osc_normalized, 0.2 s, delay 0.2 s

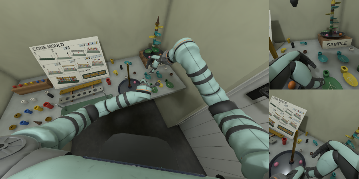R 502 -22 217, -18 38 -91, 91 42 0, 19, tips 13 18 105, 13 61 105, 5 37 62. L 519 -39 61, 40 -51 -76, -78 -62 0, 20, tips 13 -17 105, 12 -62 105, 6 -36 62. Base. Camera 125 8 573, 55 8 -83, 12 -99 -1

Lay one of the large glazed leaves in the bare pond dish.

[-0.002, 0.001, 0.001, 0.000, 0.000, 0.000, 0.53, 0.000, 0.000, 0.000, 0.000, 0.000, 0.000, 0.000, 0.000, 0.000, 0.000, 0.000, 0.000, 0.000, 0.000, 0.000, 0.51, 0.000, 0.000, 0.000, 0.000, 0.000, 0.000, 0.000, 0.000, 0.000, 0.000, 0.000, 0.000]
